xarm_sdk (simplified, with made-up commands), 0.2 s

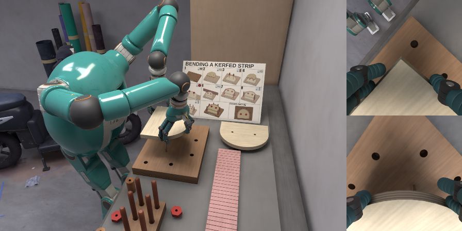R 486 -90 170, -13 9 -99, -58 -81 0, 82, tips 0 -48 145, 12 46 147, -12 56 146. L 338 59 174, -7 6 -100, 66 75 0, 57, tips 0 38 146, 12 -29 146, -12 -42 147. Base. Camera 821 -776 739, -38 76 -53, 91 42 -6
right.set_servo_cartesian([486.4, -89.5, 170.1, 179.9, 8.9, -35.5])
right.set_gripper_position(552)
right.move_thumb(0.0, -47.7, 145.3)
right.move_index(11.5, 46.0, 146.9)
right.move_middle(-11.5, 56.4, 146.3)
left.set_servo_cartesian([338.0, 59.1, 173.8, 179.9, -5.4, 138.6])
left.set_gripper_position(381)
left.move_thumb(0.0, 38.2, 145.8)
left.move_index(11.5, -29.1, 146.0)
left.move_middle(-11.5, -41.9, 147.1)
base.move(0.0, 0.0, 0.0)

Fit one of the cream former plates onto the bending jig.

right.set_servo_cartesian([479.8, -84.0, 166.2, 180.3, 9.5, -34.5])
right.set_gripper_position(450)
right.move_thumb(0.0, -45.6, 145.4)
right.move_index(11.5, 46.4, 146.9)
right.move_middle(-11.5, 49.3, 147.1)
left.set_servo_cartesian([343.8, 53.8, 170.8, 179.9, -4.3, 138.4])
left.set_gripper_position(282)
left.move_thumb(0.0, 31.1, 144.8)
left.move_index(11.5, -28.8, 146.0)
left.move_middle(-11.5, -30.0, 146.1)
